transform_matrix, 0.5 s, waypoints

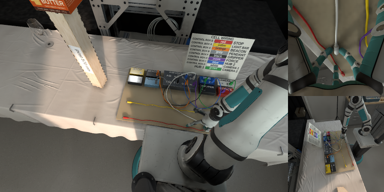R 303 -156 30, -2 -6 -100, 25 -97 6, 131, tips 0 -118 127, 112 -37 129, 10 14 147, -50 69 147, -16 -7 147. Base. Camera 4 197 870, 46 8 -88, 17 -99 0
matrix: 0.968 0.249 -0.024 0.303 0.247 -0.967 -0.064 -0.156 -0.040 0.056 -0.998 0.030; gripper: 0.131; thumb: 0.000 -0.118 0.127; index: 0.112 -0.037 0.129; middle: 0.010 0.014 0.147; ring: -0.050 0.069 0.147; little: -0.016 -0.007 0.147
base: 0.000 0.000 0.000

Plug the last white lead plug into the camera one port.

matrix: 0.968 0.250 -0.026 0.303 0.248 -0.967 -0.063 -0.156 -0.041 0.054 -0.998 0.028; gripper: 0.113; middle: 0.002 0.003 0.140; little: -0.004 0.000 0.140
